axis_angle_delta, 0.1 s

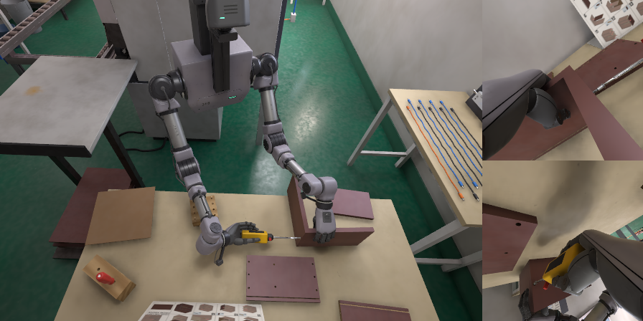R 595 -41 850, 41 91 1, -58 27 -77, 35, tips 15 22 124, 23 72 126, 5 73 125, -13 68 121, -32 66 109. L 688 187 868, 14 -6 -99, -91 40 -15, 11, tips 15 -36 123, 22 -61 125, 5 -61 125, -12 -62 122, -31 -63 109. Base. Camera 891 -275 1855, -55 27 -79, 40 92 3

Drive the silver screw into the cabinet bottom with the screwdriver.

right position: 0.1 0.5 0.2; rotation: 0.91 -0.06 0.42 0.2; gripper: 2.0; thumb: 0.8 5.6 -3.2; index: -0.3 -3.6 -1.6; middle: 0.0 -2.0 -0.7; ring: 0.0 -0.8 -0.2; little: 0.0 0.0 0.0
left position: -0.3 -0.2 -1.0; rotation: -0.75 -0.12 0.65 0.7; gripper: 0.0; thumb: 1.0 -5.1 -3.8; index: -0.3 3.2 -1.6; middle: 0.0 1.7 -0.8; ring: 0.1 1.0 -0.4; little: -0.1 0.3 0.0
base: 0.0 0.0 0.0
